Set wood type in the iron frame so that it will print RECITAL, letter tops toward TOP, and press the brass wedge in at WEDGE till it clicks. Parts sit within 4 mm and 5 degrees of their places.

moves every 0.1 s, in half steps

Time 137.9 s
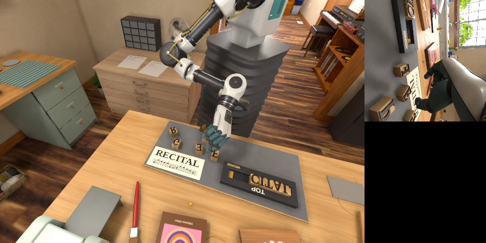C545 R523621345436576489510495401032t515515624i515579625m507544574r490540566l479539559e495581431

R480510513506536505500
R489514508511520504500
R497512502
R501504502
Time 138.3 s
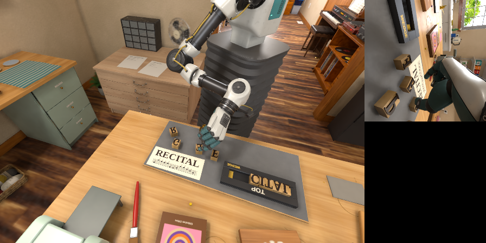C545 R519624348434575504493500400032t515515624i515579625m507544574r490540566l479539559e501587431

R503500500500502500500
hold
hold
R505510496501500502500t500502500i500498500
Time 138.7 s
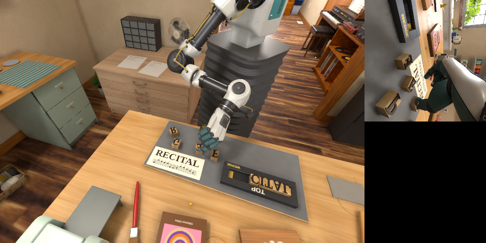C545 R519624348434575505492500400032t515515624i515579625m507544574r490540566l479539559e501587431

R505522494t501507500i501493500m500500499r500500499l500501499
R505530496t500502500i500498500m499500500r499500500l500501500
R504528499t501508499i501493499m500500499r500500499l500500499
R503522500t500499500i500501500m500500501r500500501l500500501
